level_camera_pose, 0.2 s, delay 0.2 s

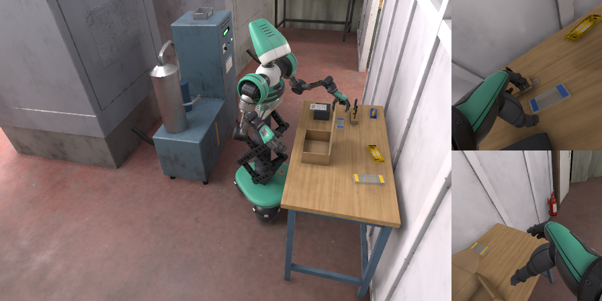R 219 1044 1331, 79 61 -2, 0 -3 -100, 96, tips 15 -12 123, 21 106 124, 4 106 125, -13 107 122, -28 104 102. L 689 1192 1831, -3 99 -13, -96 1 28, 65, tips 15 -7 124, 24 -87 126, 6 -87 125, -10 -40 66, -21 -39 59. Base. Camera 1302, -6 63 78, 100 9 0
R555761583579561498500497400096t500500500i500500500m500500500r500500500l500500500 L672798708497599487404501528065t500500500i500500500m500500500r500500500l500500500 B500500500

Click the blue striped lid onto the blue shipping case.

L674809700496598483404501528065r500500499
